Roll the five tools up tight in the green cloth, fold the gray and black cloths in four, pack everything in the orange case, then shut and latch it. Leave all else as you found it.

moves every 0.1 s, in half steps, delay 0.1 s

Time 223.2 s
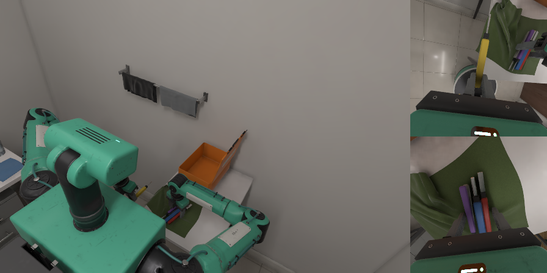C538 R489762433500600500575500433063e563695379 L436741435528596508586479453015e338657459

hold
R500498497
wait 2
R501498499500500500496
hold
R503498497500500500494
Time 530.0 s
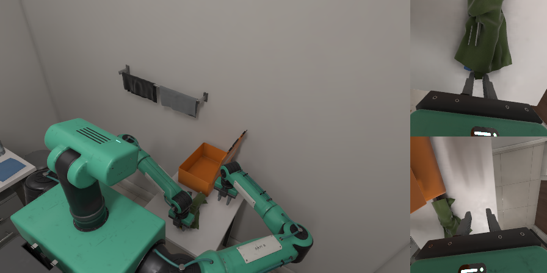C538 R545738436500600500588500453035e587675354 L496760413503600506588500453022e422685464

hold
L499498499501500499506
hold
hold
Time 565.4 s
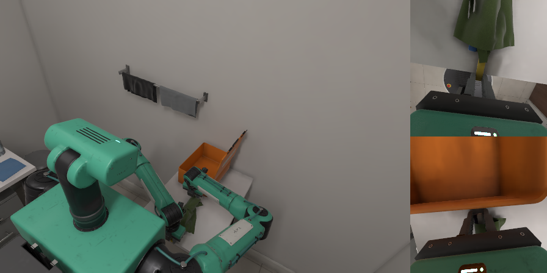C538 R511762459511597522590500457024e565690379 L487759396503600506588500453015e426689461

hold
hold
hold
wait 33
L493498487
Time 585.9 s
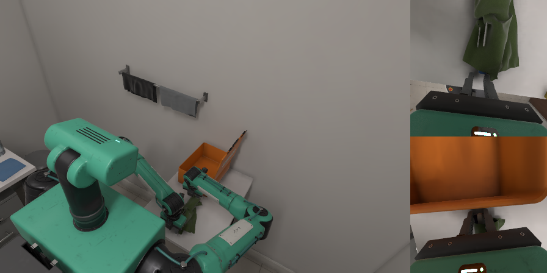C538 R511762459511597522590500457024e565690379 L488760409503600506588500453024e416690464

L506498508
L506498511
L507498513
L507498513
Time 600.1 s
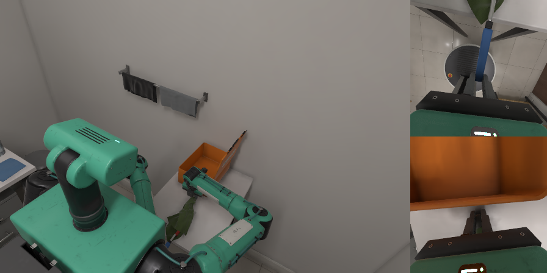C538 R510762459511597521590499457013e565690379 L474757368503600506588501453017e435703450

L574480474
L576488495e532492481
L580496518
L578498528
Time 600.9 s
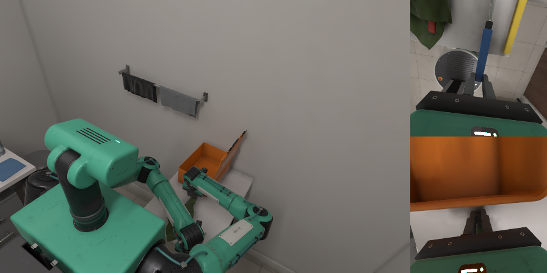C538 R510762459510597521590500457013e565690379 L510754372502600506588501453017e451697442

L539508543
L531512549e487502510
L528512546
L518510528
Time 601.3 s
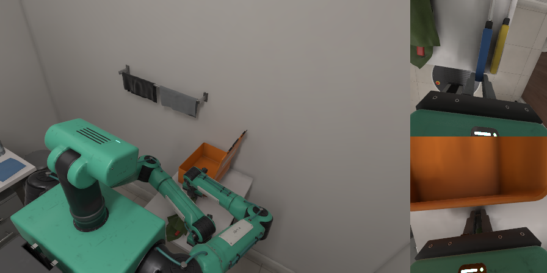C538 R510762459510597521590500457013e565690379 L519756382502600506588501453017e451696442

L504508510
L499510501501500499500
L499510501
L499508501
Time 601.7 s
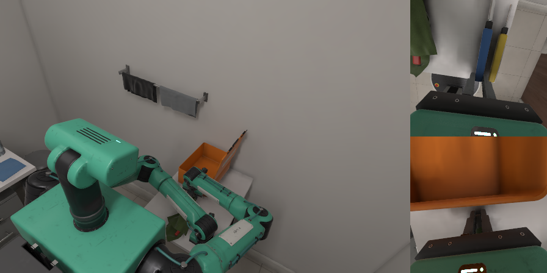C538 R510762459510597521590500457013e565690379 L521759385503600506588501453017e451696442

L499506501
hold
L499500499
hold
hold
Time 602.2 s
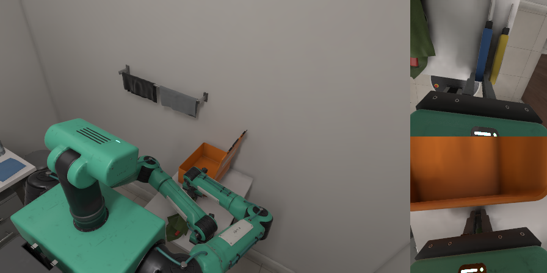C538 R510762459510597521590500457013e565690379 L521760385503600506588501453017e450697442

L497498500499500499510
L497494500499502499507
L497478497
L494464494500500500500
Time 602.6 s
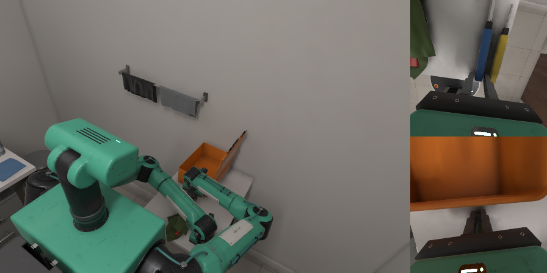C538 R510762459510597521590500457013e565690379 L521759385503600506588500452024e450697442

L493460493
L490460496
L463470509
L433482524
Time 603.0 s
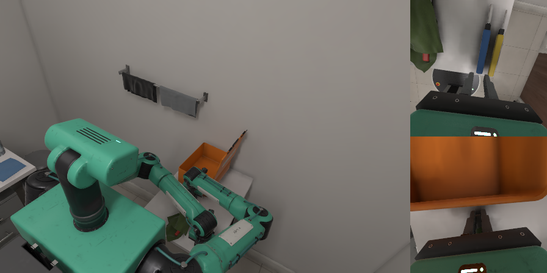C538 R510762459510597521590500457013e565690379 L519751385504600506588500453024e451693444

L420488531e436504547
L422490533
L436496530
L451504528
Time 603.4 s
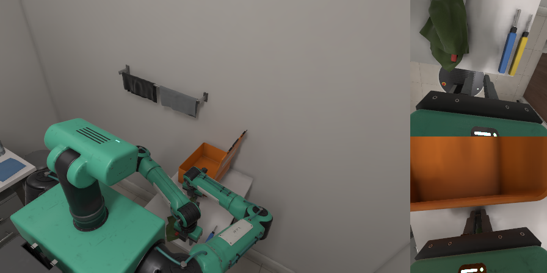C538 R510762459510597521590500457013e565690379 L503749391504600506588499453024e438692453

L460508528
L460508528
L458508526
L461508526
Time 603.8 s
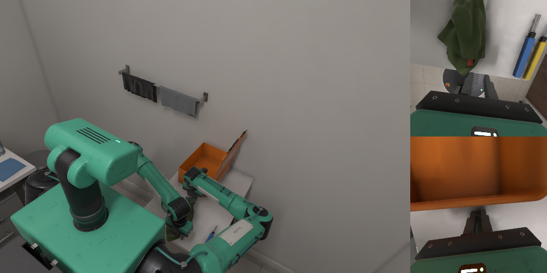C538 R510762459510597521590500457013e565690379 L494751398504600506588499453024e428692459

L476504516
L492500503
hold
hold
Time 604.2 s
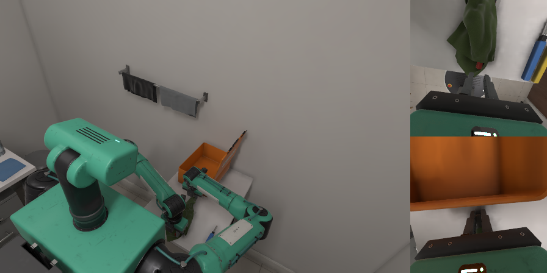C538 R510762459511597521590500457013e565690379 L489751401504600506588500453024e422692462

hold
hold
L502506507500506500500
L506512517501510501497
L508514521501512501500
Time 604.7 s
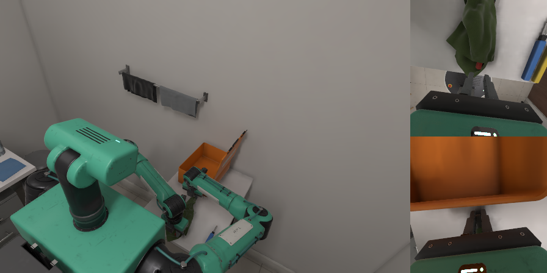C538 R510762459510597521590500457013e565690379 L490752401504600506587500451024e422691462

L507514518500512500500
L504514510500508500500
L501514501
L500512500
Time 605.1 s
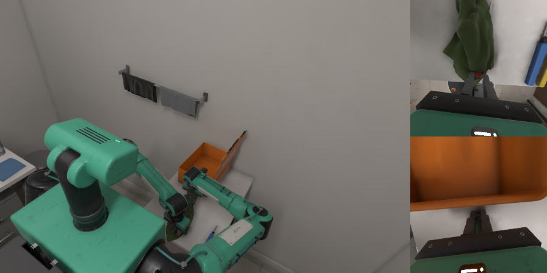C538 R510762459510597521590500457013e565690379 L491756405503600506583501444021e421691462

L500512500
L500514500
L500512500
L499506499
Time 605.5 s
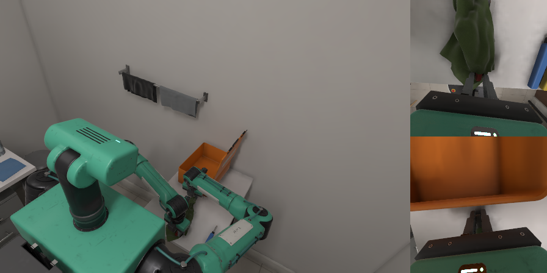C538 R510762459510597521590500457013e565690379 L492759405503600506583501444021e421693462

hold
hold
hold
L499498499500500500494
hold
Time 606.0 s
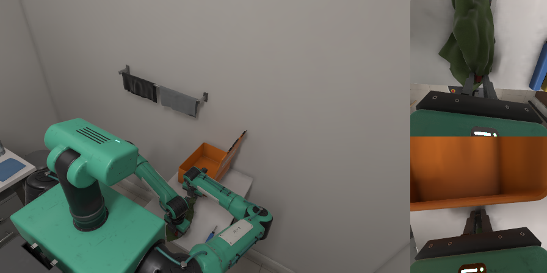C538 R510762459510597521590500457013e565690379 L492760405503600506583501444021e421693462

L500498500500500500494
L499500499500500500494
L499500499
hold
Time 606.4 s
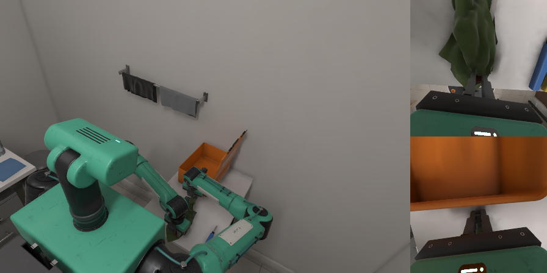C538 R510762459510597521590500457013e565690379 L492760406503600506583501444013e421693462

L499498499500500500495
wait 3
L497498494
L494498492
L491498489
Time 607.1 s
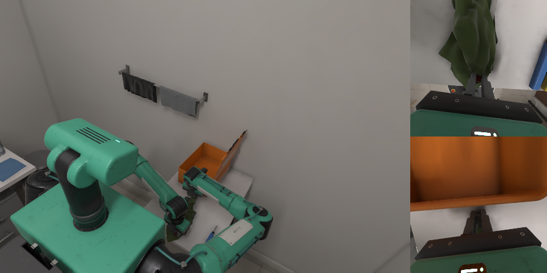C538 R510762459510597521590500457013e565690379 L491760405503600506583501444013e421693462

L491498489
L493498487
L494496489
L493496490
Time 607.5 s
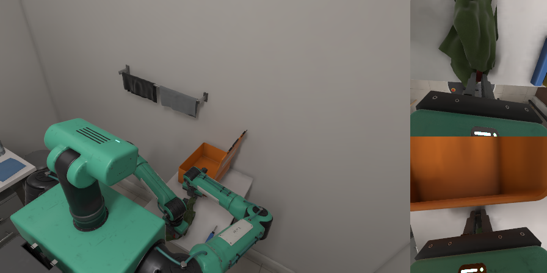C538 R510762459510597521590500457013e565690379 L490760403503600506583501444013e421694461

L493496490
L491498489
L491498489
L493496490
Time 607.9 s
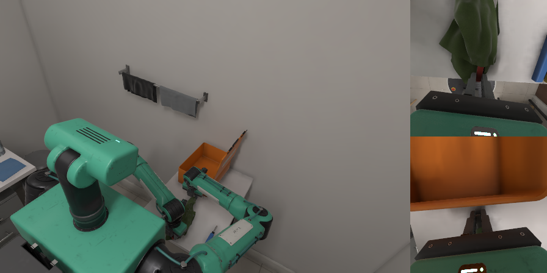C538 R510762459510597521590500457013e565690379 L489759401503600506583501444013e421694461

L493496490
L493498490
L491498489
L493496487
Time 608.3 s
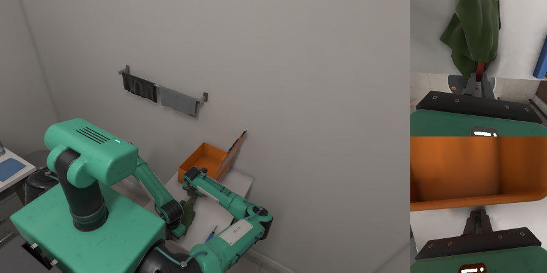C538 R510762459510597521590500457013e565690379 L487759399503600506583501444013e421694461

L494496489
L493498490
L493498490
L493496490
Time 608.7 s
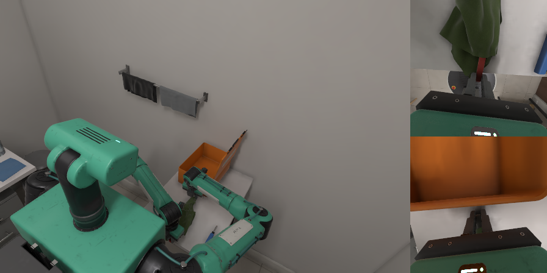C538 R510762459510597521590500457013e565690379 L486759397503600506583501444013e422695460

L494498492
hold
L499498499
hold
hold
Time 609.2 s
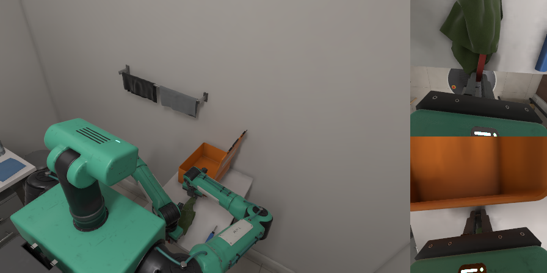C538 R510762459510597521590500457013e565690379 L485758396503600506583501444013e422695460

L494498492501500499500
L488498483
L484498479
L484498479
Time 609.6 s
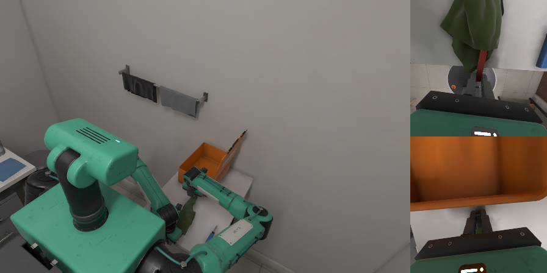C538 R510762459510597521590500457013e565690379 L484758393504600506583501444013e423695460

L485498478
L485498478
L485498478e500514494
L485498478
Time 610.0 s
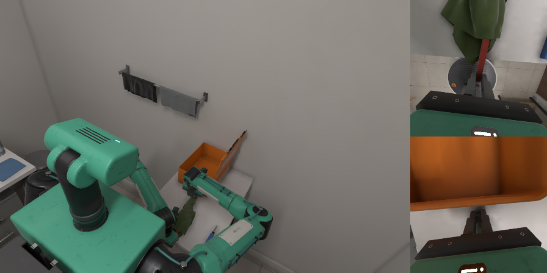C538 R510762459510597521590500457013e565690379 L481758389504600506583501444013e424697459

L484498479
L484498479
L482498475
L481498471
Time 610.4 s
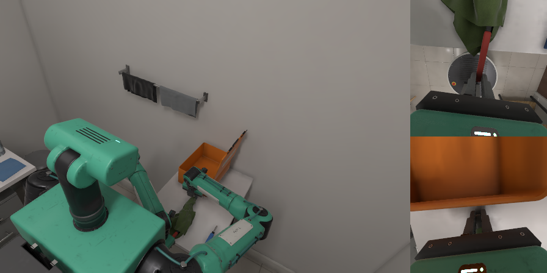C538 R510762459510597521590500457013e565690379 L477758384504600506583500444013e424699457

L480498469
L480496469
L480496469
L478498471
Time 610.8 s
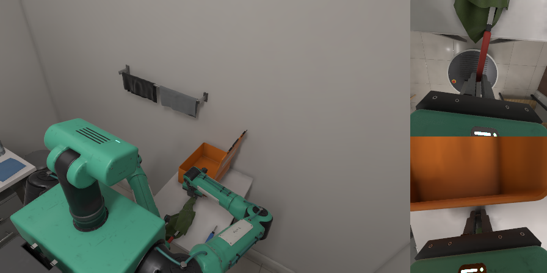C538 R510762459510597521590500457013e565690379 L473758378504600506583500444013e427702455

L478498471
L480498469
L487498479
hold
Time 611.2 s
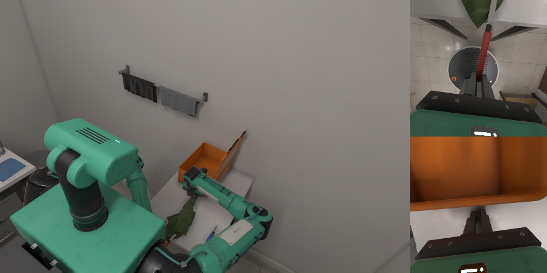C538 R510762459510597521590500457013e565690379 L469757372504600506583500444013e430705452

hold
L527494487500496500500
L555488475500494500500
L567486470500494500500
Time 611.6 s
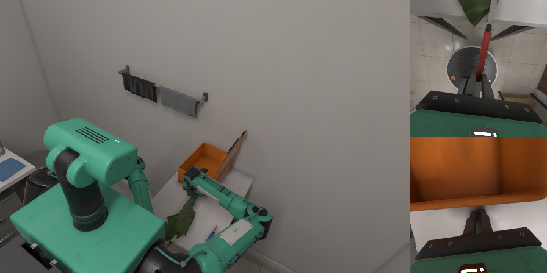C538 R510762459511597521590499457013e565690379 L473757370503600506584501446013e432705451

L567488476500494500500e543502469
L566492497500494497500e525498482
L567496523500496497500e511490497
L567498534500496497500
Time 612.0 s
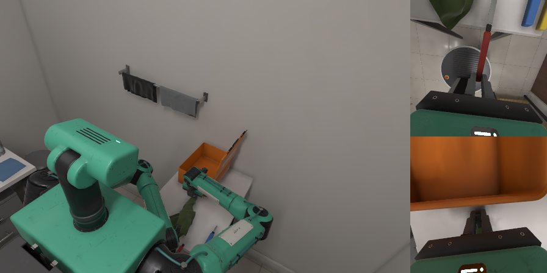C538 R510762459510597521590500457013e565690379 L488755367503600506586501449013e442705444

L567500534500496500500
L569498535501496499500
L566498535500496497500
L552502538
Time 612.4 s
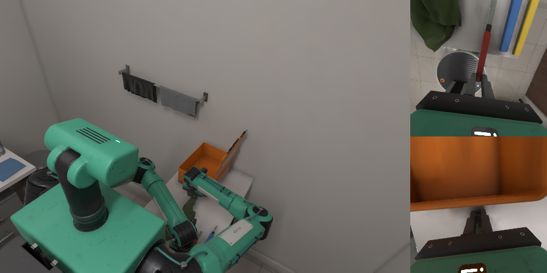C538 R510762459510597521590500457013e565690379 L504755376503600506588500452013e445701444

L538506544
L531508549
L528508546
L518508528
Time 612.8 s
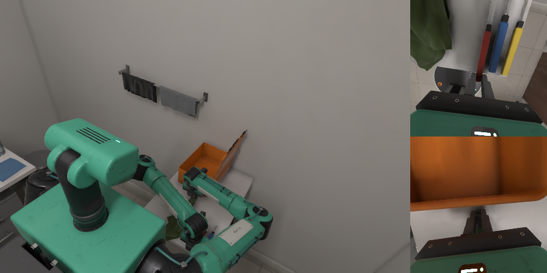C538 R510762459510597521590500457013e565690379 L513757386503600506588500453013e445699446

L504508510
L499508501
L499508501
L499508501e496512496
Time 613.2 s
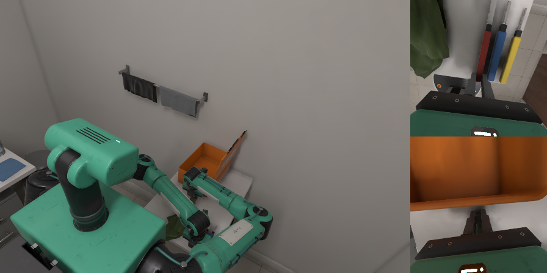C538 R510762459510597521590500457013e565690379 L514759388503600506588500453013e444699446

L500508500
L500504500
hold
hold
L497500500500498500510
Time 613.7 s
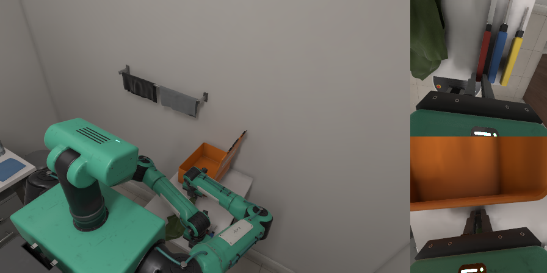C538 R510762459510597521590500457013e565690379 L515760389503600506588500453013e443700446

L497498500500498500508
L497482497
L496464493
L494456492
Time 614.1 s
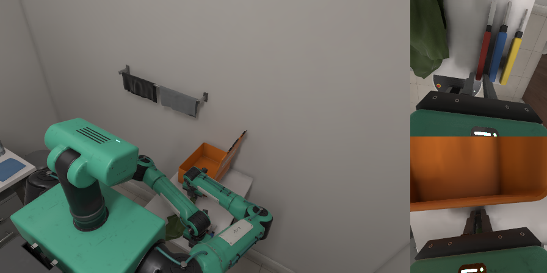C538 R510762459510597521590500457013e565690379 L514758388503600506588500453021e443700446

L490458496503500500505
L469462512506500497500
L448468531510500496509
L436472538511500494500
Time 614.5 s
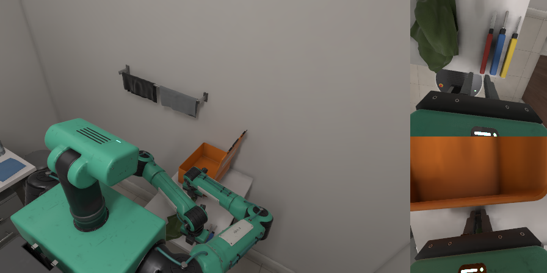C538 R510762459510597521590500457013e565690379 L510749390505599509589500453030e443695449

L436474538511500494500e449484539
L443482537510500496500e450490532
L450492532507500498504
L453498532507500498500
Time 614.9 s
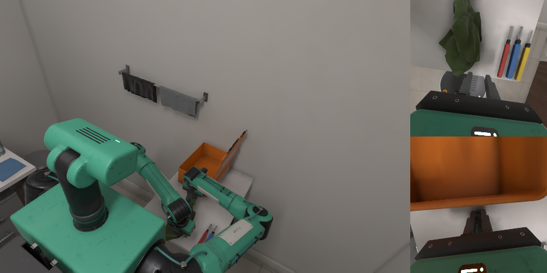C538 R510762459510597521590500457013e565690379 L497745398509598517588500453034e432691457

L453500532506500497500
L453500532504500498500
L455500529504500498500
L472498518
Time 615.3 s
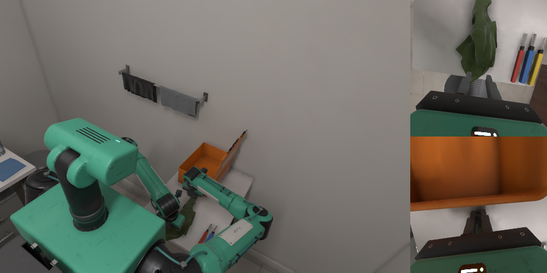C538 R510762459510597521590500457013e565690379 L487745406511597520588500453034e421689463

L490498504503500500503
hold
hold
hold
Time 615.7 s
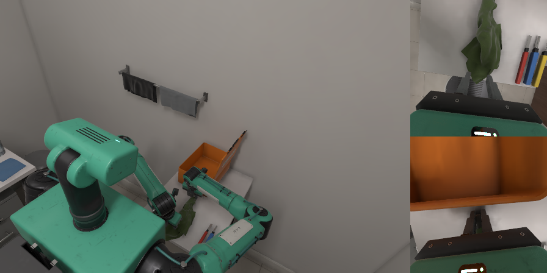C538 R510762459510597521590500457013e565690379 L485745407511597522588500453037e418688464

hold
R499498499501502499517
R499496499501502499519
R500486500
R502474504
